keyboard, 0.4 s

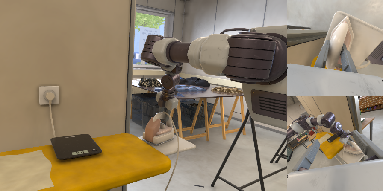R 371 52 1056, -100 7 0, 1 19 98, 104. L 122 319 1121, -5 94 34, 64 29 -71, 31. Camera 398, 1 18 98, 100 -6 0

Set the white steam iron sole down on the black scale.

R> w1 L> a2 r52 x31
